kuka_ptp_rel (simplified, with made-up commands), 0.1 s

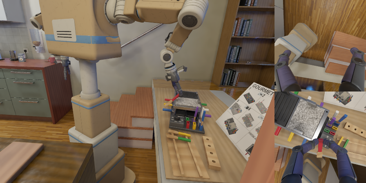R joints 73 89 -116 129 -48 -50 -103, 228 -508 210, 28 -31 -91, -75 -66 0, 7, tips 0 -11 145, 0 13 146. L joints 68 91 -123 136 -44 -36 -12, 105 415 179, 1 0 -100, 67 75 1, 126, tips 0 90 136, 0 -90 137. Torso joints 750. Base. Camera -570 -741 515, 78 51 -35, 56 -83 3

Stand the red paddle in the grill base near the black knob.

R: PTP_REL {A1 -2.16, A2 -0.46, A3 -1.64, A4 0.17, A5 5.49, A6 -5.64, A7 -1.37}
R: GRIP(0.0)
